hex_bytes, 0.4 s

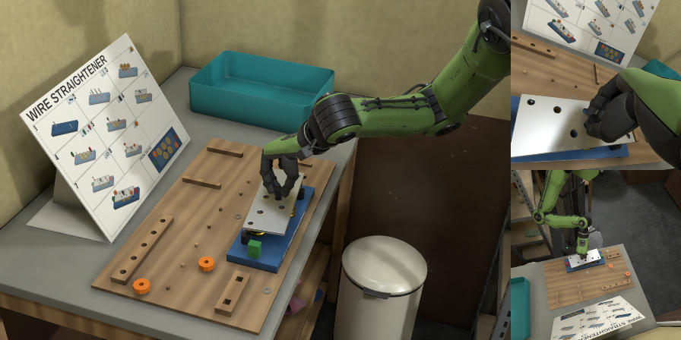R 60 704 998, -2 100 1, -73 -2 69, 10, tips 13 34 124, 24 59 125, 6 59 125, -10 43 55. Base. Camera 808, 1 55 83, 100 -2 0

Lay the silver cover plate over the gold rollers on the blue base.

7FE80082E8088027CBFFF8127FB803800800800800800800800800800800800800
